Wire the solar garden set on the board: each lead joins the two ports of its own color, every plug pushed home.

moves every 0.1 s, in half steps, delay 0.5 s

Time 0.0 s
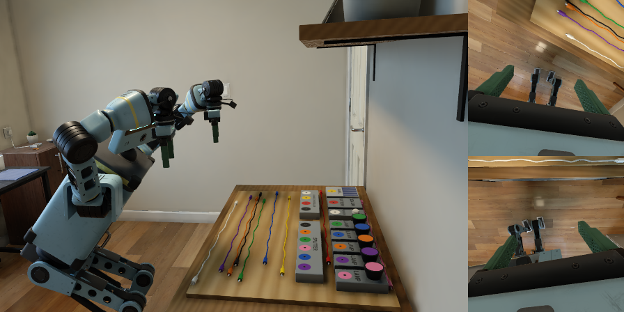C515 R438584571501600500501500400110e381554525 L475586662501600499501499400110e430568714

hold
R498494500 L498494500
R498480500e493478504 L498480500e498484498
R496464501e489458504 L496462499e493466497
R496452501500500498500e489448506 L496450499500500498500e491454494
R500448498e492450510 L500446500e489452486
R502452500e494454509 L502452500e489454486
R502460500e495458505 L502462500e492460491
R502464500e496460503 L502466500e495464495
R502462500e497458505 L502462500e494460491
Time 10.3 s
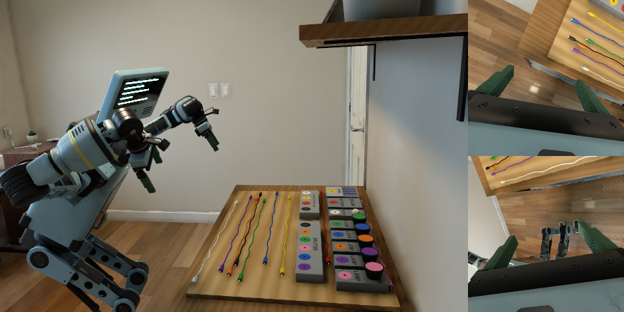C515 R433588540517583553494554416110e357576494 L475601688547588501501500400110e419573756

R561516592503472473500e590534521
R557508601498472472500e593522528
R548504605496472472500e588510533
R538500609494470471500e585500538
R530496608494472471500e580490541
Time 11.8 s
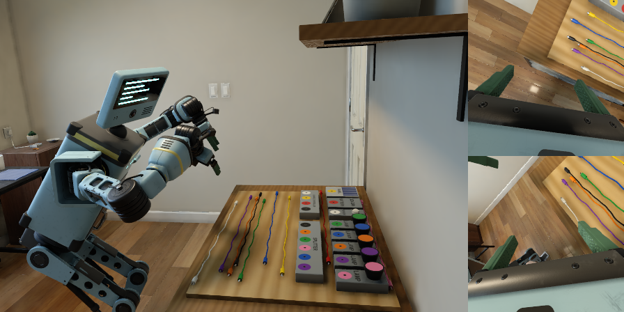C515 R466600612519571568584524451110e422593516 L475601688547588501501500400110e419573756

R495500525494492491500e512484518
R497500517496494493500e506490511
R500500508
R499500504
hold
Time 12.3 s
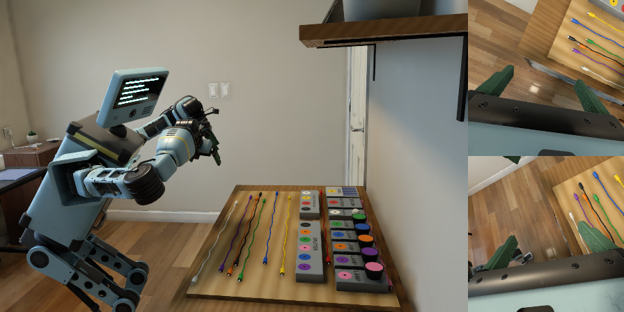C515 R465600628521574564593505464110e428586525 L475601688547588501501500400110e419573756

hold
hold
B502498499
B506494497
R502502498 B513489495
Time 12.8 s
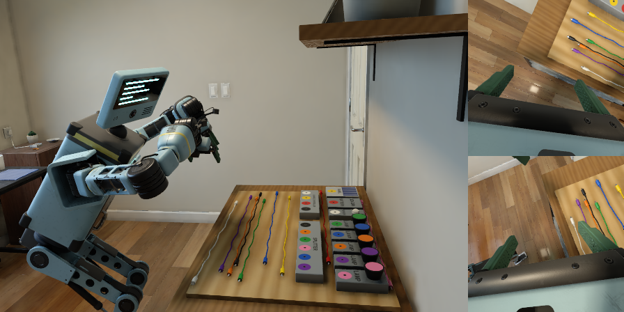C515 R464600631522574563594500467110e430584527 L475601688547588501501500400110e419573756

B519483493
B525477490
B529472488
B533469486
B536467485
B538465484
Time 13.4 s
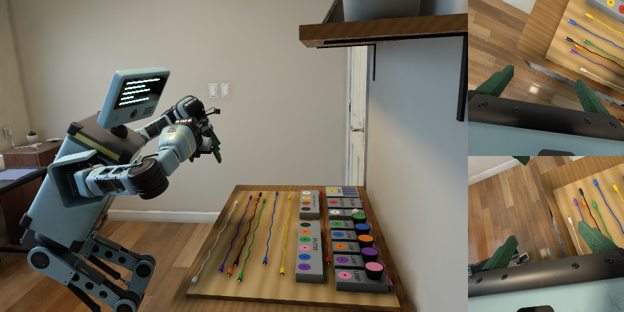C515 R467600627523574563594500466110e433584521 L478601683547588500500500400110e425573751

B538464484
B538464484
B537465485
B534468486
B531471487
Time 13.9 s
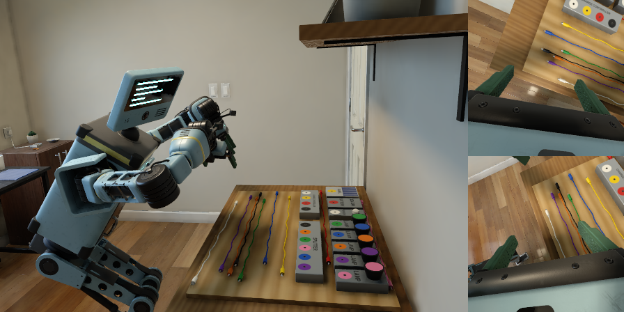C515 R484600604526574562592500461110e445584499 L498601660547588498495500400110e450573729

B527475489
B522480491
B516485493
B510490496
hold
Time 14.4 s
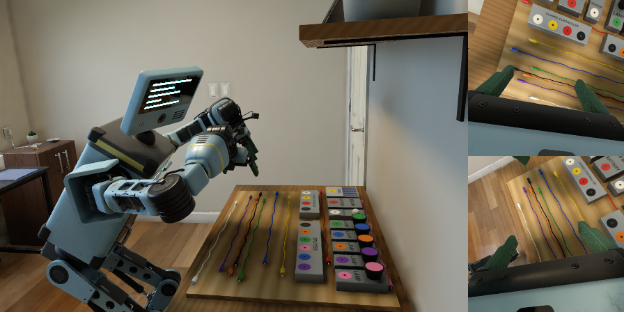C515 R503600577529574560590500456110e456584475 L520601632547588495489500401110e474573704

B501500499
B501500499
B502498499
B503497499
B504497499
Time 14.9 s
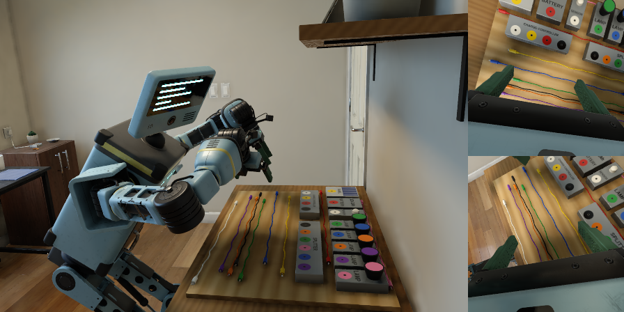C515 R510600564531574560589500454110e461584466 L529601618547588494487500401110e483573694

B504496499
B504495498
B505495497
B506495497
B507494498
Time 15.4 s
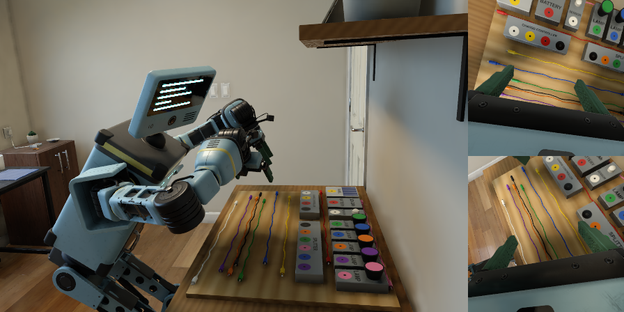C515 R511600563531574559588500453110e461584465 L529601617547588494486500401110e485573693

B507494498
B507494497
B507493497
B508493497
B508493497
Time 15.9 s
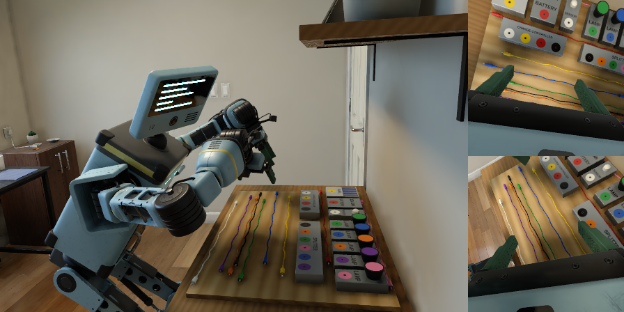C515 R513600559532574559588500453110e463584461 L532601613547588493485500401110e488573689

B508493496
B508493496
B508493497
B507493497
B507493497
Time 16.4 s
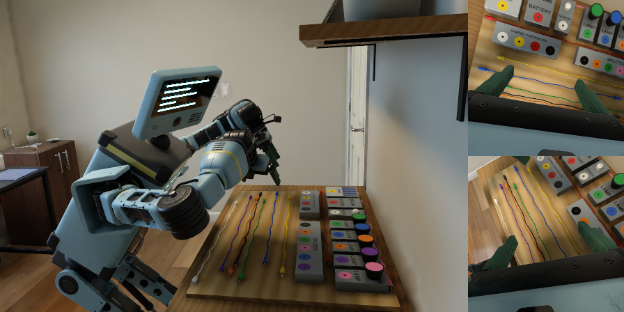C515 R516600553532574559588500452110e465584456 L536601607547588493484500401110e493573684

B507493497
B507494497
B506494498
B506495498
B505495498
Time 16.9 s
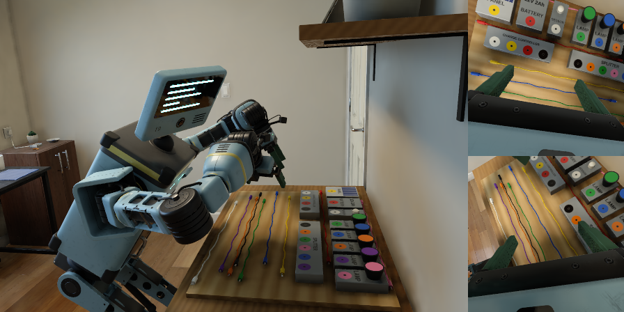C515 R519600548533574558587500451110e466584452 L539601602546588492483500401110e497573679

B505496498
B504496498
B503497498
B503498499
B502498500
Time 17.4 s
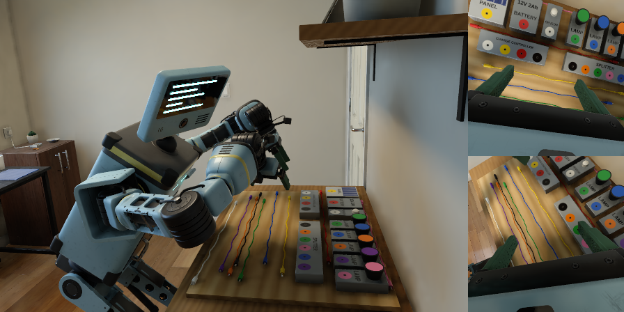C515 R522600542534574558586500450110e468584446 L543601596546588492482500402110e501573673

hold
hold
B501500499
hold
B501499499
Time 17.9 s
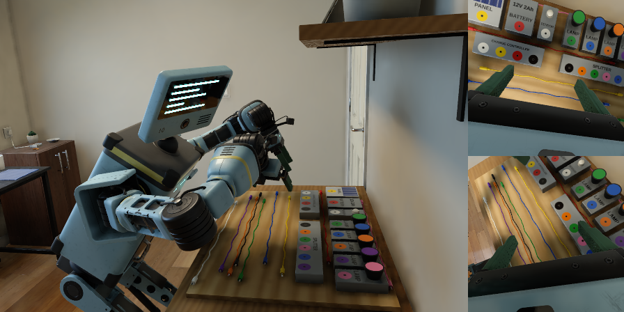C515 R523600540534574558586500449110e469584444 L545601593546588491482500402110e503573671

B502498499
B503497499
B503497499
B503497499
B503497499
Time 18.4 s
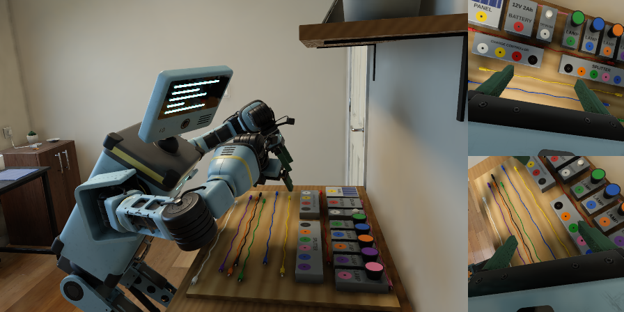C515 R524600539534574558586500449110e469584444 L545601593546588491481500402110e503573671

B504497499
B504497498
B504496498
B503496499
B503497499
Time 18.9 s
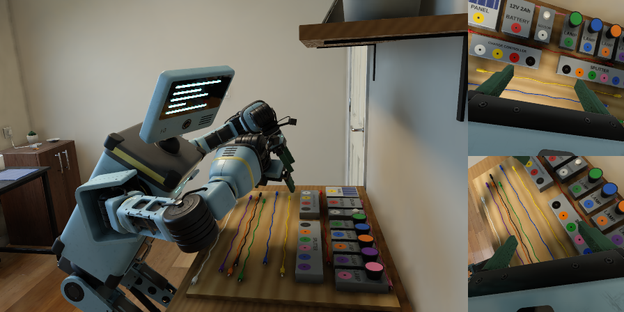C515 R525600537534574558586500449110e470584442 L546601590546588491481500402110e505573668

B504497498
B504497498
B503497499
B502498499
B502498499
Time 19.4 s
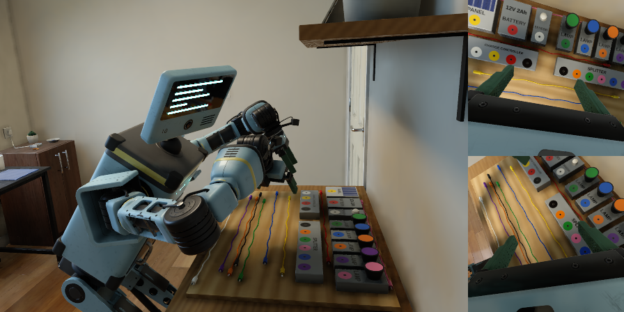C515 R526600534535574557586500448110e471584439 L548601587546588491481500402110e507573665

hold
B501499500
hold
hold
hold
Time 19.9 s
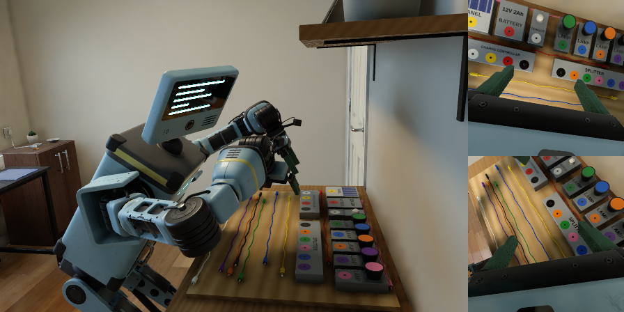C515 R527600532535574557585500448110e471584437 L549601585546588491480500402110e509573664

L516508497500500500460
L533516493500500500460
L555526489500500500460
L572534483500500500460
L586542481500500500460
L594546479500500498460e523516461
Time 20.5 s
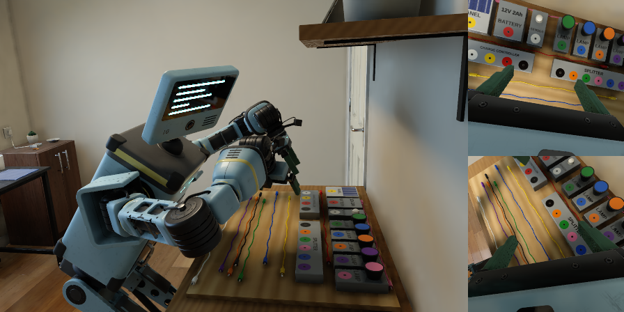C515 R528600531535574557585500448110e472584437 L550601584546588491480500402110e510573663

L596548481500500498460
L596548481500500498463
L592556482
L584564483
L569570486
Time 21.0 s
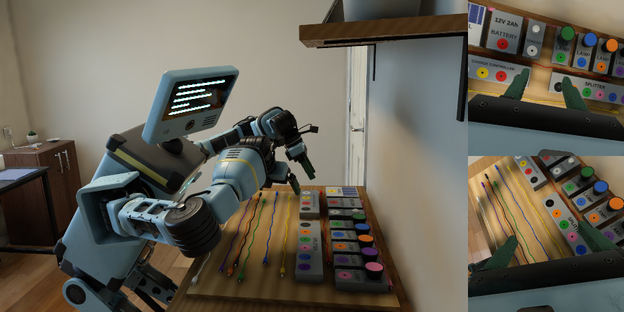C515 R528600531535574557585500448110e472584437 L568610580545589491480500402044e515578655

L553570487500498498500e513530463
L535558493
L520542496
L508522498500500500500
L502506500
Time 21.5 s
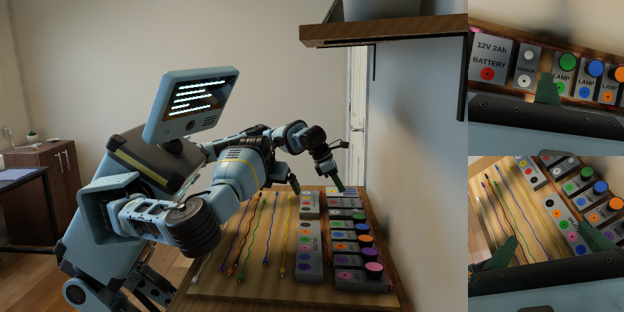C515 R528600531535574557585500448110e472584437 L592625575546588491480500402000e522587641

hold
hold
L509506496
L523514493
L539526490
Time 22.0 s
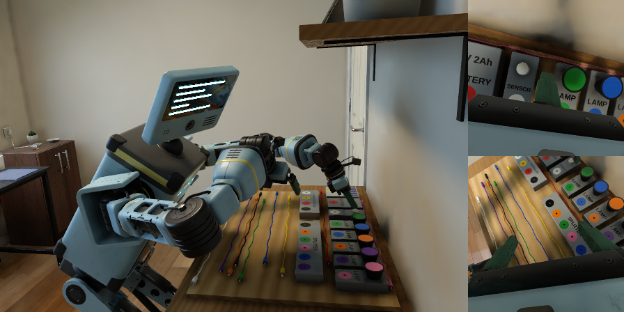C515 R528600531535574557585500448110e472584437 L599637574546588491481500402000e523591637

L553534487
L558538484
L558538484
L541536490
L517534494
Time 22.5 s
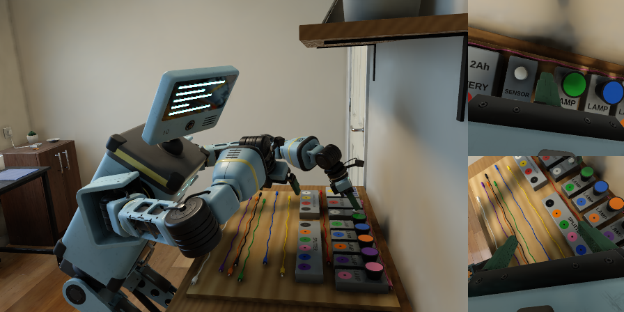C515 R528600531535574557585500448110e472584437 L604640573546588491481500402000e524593632

L506528499
L502522502
L502512500
hold
hold
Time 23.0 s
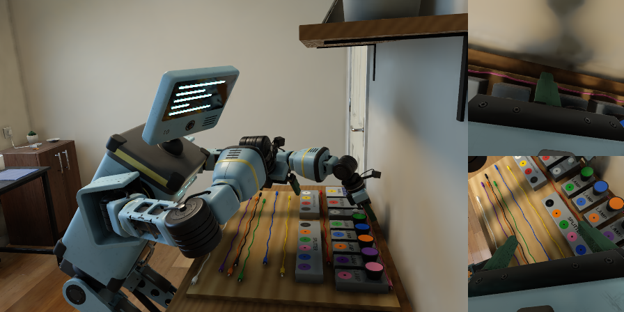C515 R528600531535574557585500448110e472584437 L615650569546589491481500402000e524600615

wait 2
L498496500
L490496502
L480498504
L471500506e500490551
L463500507
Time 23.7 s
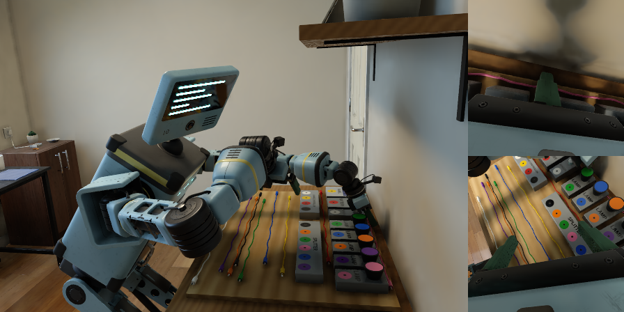C515 R528600531535574557585500448110e472584437 L616653569546588491481500402000e524601614

L463500507
L469502506
L480500504
hold
hold
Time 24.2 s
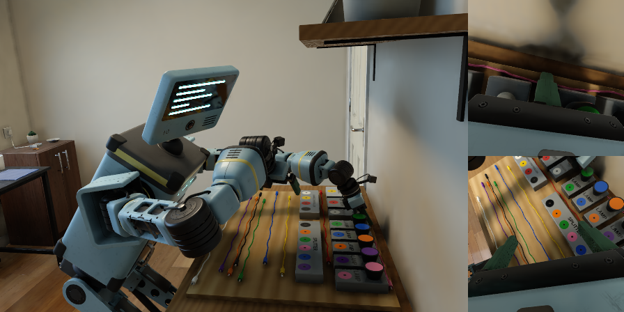C515 R528600531535574557585500448110e472584437 L610652570546588491481500402000e524600625

hold
hold
hold
hold
hold
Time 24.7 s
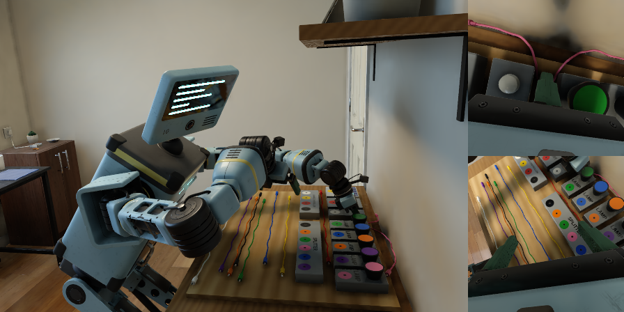C515 R528600531535574557585500448110e472584437 L605652571546588491481500402000e524600630

L490502502
L476502505
L461500508
L451500508
L447500511e491490547
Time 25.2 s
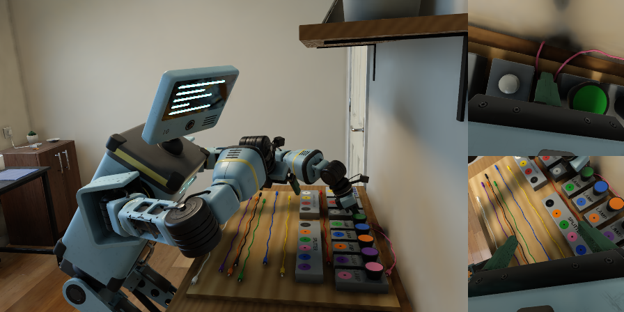C515 R528600531535574557585500448110e472584437 L605652571546588491481500402000e524600630

L447502511e490490543
L459502508
L473500506
hold
L500500498
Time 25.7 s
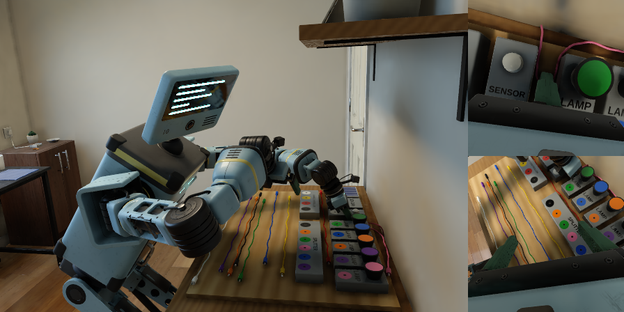C515 R528600531535574557585500448110e472584437 L596652573546588491481500402000e523599637

L505498497
L508494498500502500500
L506488499502508502500
L504486497505516503500
L500486498507526505500
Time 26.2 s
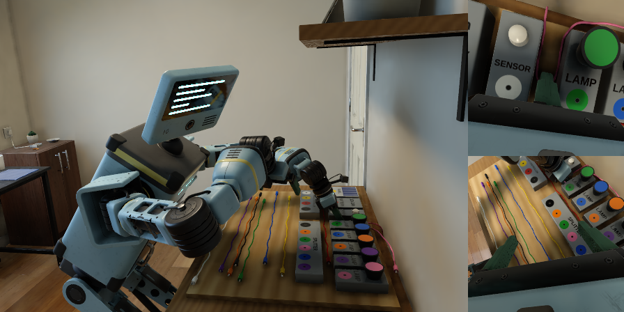C515 R528600531535574557585500448110e472584437 L589652575546588491481500402000e521598645

L498488500509534506500
L498486500512536508500
L498486498512536508500
L498486498511536506500
L498488500509536506500e502486491
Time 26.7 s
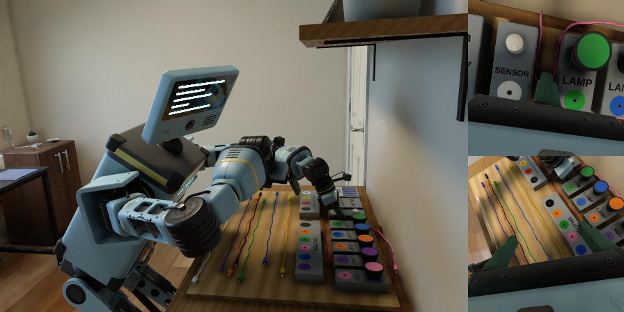C515 R528600531535574557585500448110e472584437 L590650574543590489469503405000e521597644

L496488501510536508500
L496486499512538508500
L498486498511538506500
L498486500511536506500
L496488501511536506500
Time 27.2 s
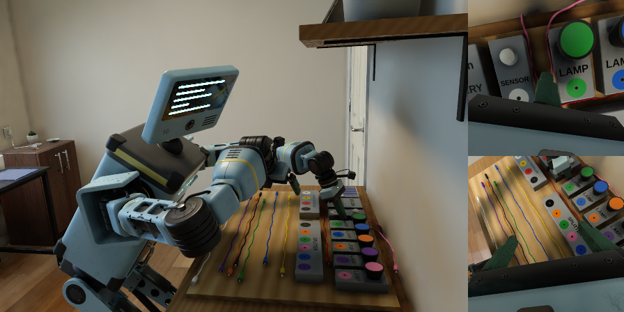C515 R528600531535574557585500448110e472584437 L589646574533593485441508419000e522595642

L496486501512536508500
L496486501512536508500
L496486501511536506500
L495488503509536506500
L495488503510536508500
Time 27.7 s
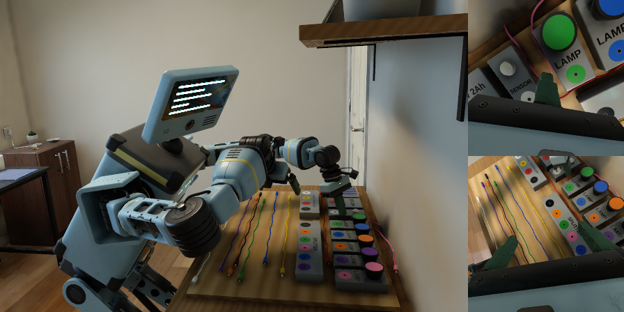C515 R528600531535574557585500448110e472584437 L588643574521597485417510445000e523593639

L495494503512536508500
L494502501511536506500
L496508503511536506500e499494476
L496510503511536506500
L498508502509530506500
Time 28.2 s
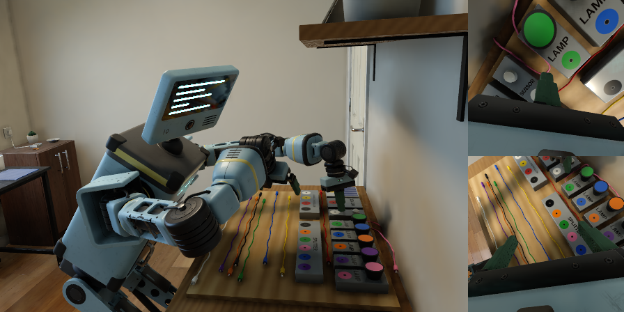C515 R528600531535574557585500448110e472584437 L587639575510599490403508478000e524591632

L500508502507522505500
hold
hold
L500500500500500500500
L500500500
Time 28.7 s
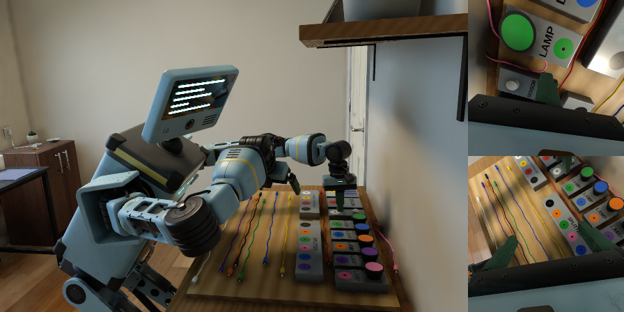C515 R528600531535574557585500448110e472584437 L586640575501600498401501514000e524590624

L500500500500500500519
hold
hold
hold
L500502500
L500508500
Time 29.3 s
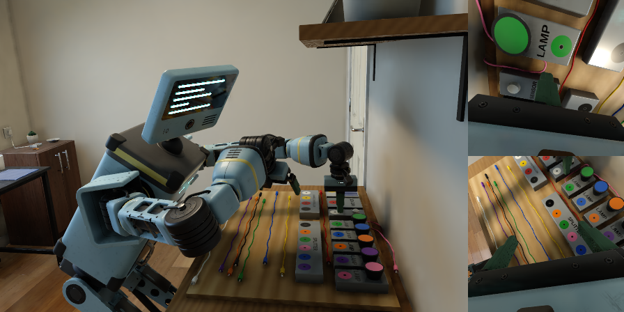C515 R528600531535574557585500448110e472584437 L586641575500600500402500519000e524590622

L500518502
L502532502
L502542502
L500542500
L500538500
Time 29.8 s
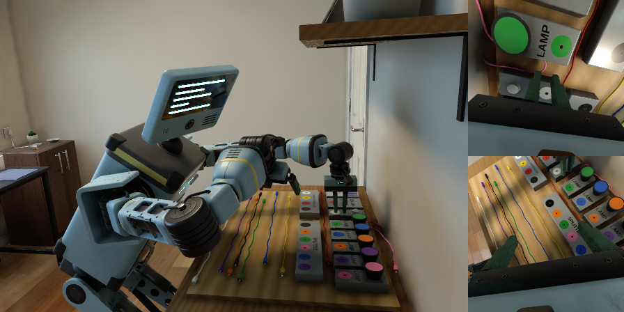C515 R528600531535574557585500448110e472584437 L586641575500600500402500519019e524590622

L500528500
L500520500
L500510500
L500504500
hold
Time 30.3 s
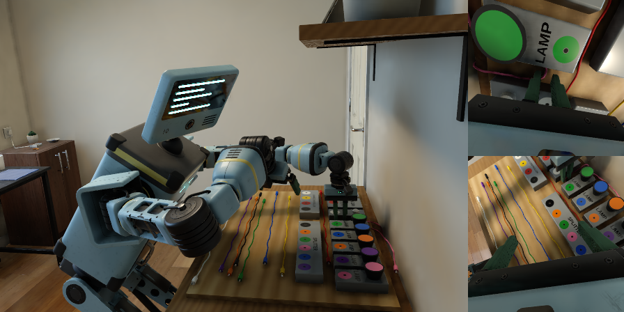C515 R528600531535574557585500448110e472584437 L586650575500600500402500519019e524595623

hold
R500500500500500500460 L500502500500500500481
R500500500500500500460
R500500500500500500460
R502500500500500500460
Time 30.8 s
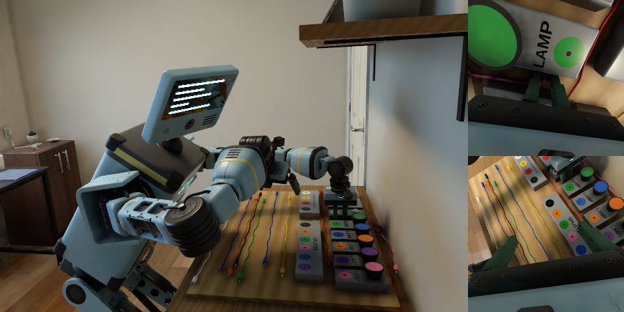C515 R527600531535574557585500448110e472584437 L586654575500600500402500519019e524597623

R502500500500500500473
hold
hold
R498502500 L500492500
R495502503 L498480500
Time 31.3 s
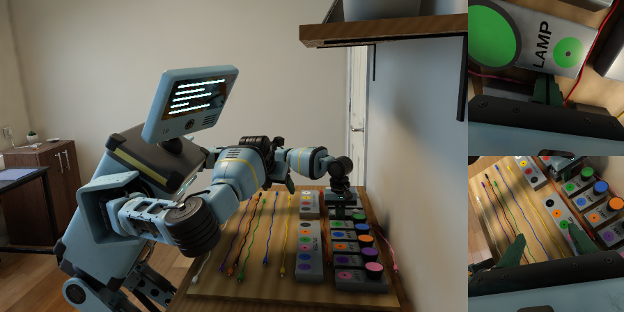C515 R527600531535574557585500448070e472584437 L586654575500600500402500519003e524597623

R491502504 L496462501
R487502505 L492448502e500468508
R483504506 L490434502e500462508
R483504506 L490422502e494458509
R483504506 L490412500496500491500e495458527
